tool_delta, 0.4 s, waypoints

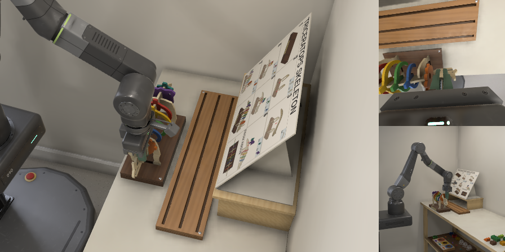R -116 929 696, 1 100 5, -25 6 -97, 6. Camera 1072, 0 76 65, 100 0 0

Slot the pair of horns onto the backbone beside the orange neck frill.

R500499504500499500510
